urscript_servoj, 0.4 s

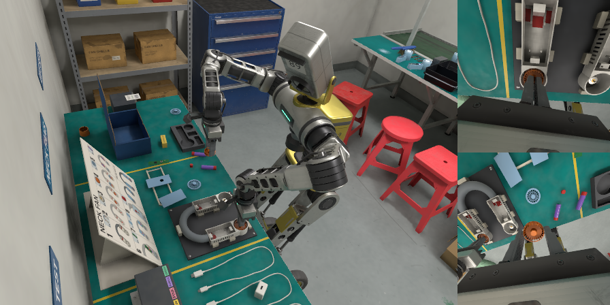R joints 109 15 -94 95 -72 89 -101, 400 0 197, 0 0 -100, 0 -100 0, 41. L joints -48 135 25 127 98 -49 62, 342 243 49, 0 0 -100, 0 -100 0, 4. Torso joints 360. Base. Camera 653 898 983, -26 -71 -65, -96 28 8
servoj([1.8939, 0.2606, -1.6482, 1.6594, -1.2580, 1.5502, -1.7575]) # right
rq_move(159) # right
servoj([-0.8291, 2.3575, 0.4350, 2.2166, 1.7040, -0.8467, 1.0860]) # left
rq_move(246) # left
set_torso([0.360])
set_base([0.000, 0.000, 0.0000])

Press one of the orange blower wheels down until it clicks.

servoj([1.8936, 0.2601, -1.6483, 1.6582, -1.2580, 1.5503, -1.7582]) # right
rq_move(165) # right
servoj([-0.8570, 2.3672, 0.4302, 2.2089, 1.6796, -0.8253, 1.1016]) # left
rq_move(239) # left
set_base([0.000, 0.000, -0.0001])
